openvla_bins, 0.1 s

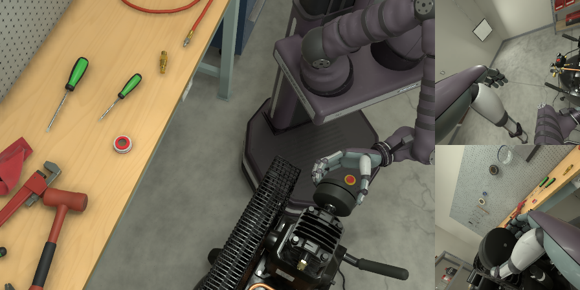R 299 109 1261, -49 76 -42, -87 -44 20, 93, tips 15 -9 140, 21 99 141, 4 98 140, -13 93 136, -27 96 121. L 569 -110 1071, -3 47 88, -41 -81 42, 114, tips 15 24 137, 21 -109 141, 4 -109 141, -13 -110 136, -28 -111 118. Camera 1345, 3 -47 -88

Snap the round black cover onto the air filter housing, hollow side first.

127 129 127 128 128 128 174 128 128 128 128 128 128 128 128 128 128 128 128 128 128 128 128 128 128 128 128 128 255 128 128 128 128 128 128 128 128 128 128 128 128 128 128 128
